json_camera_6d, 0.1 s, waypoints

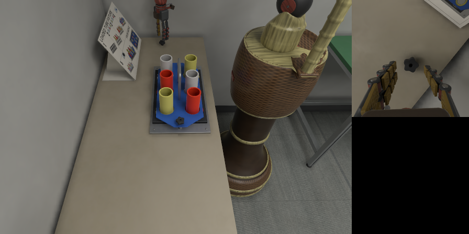R -91 -539 1510, -1 64 77, -60 -62 51, 60. Base. Camera 895, 1 -64 -77
{"arm": {"position": [-0.091, -0.539, 1.510], "rotation": [-0.801, 0.454, -0.391, -0.599, -0.621, 0.506], "gripper": 0.060}, "base": [0.000, 0.000, 0.000]}

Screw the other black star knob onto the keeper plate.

{"arm": {"position": [-0.090, -0.539, 1.510], "rotation": [-0.809, 0.445, -0.386, -0.588, -0.631, 0.506], "gripper": 0.060}, "base": [0.000, 0.000, -0.001]}
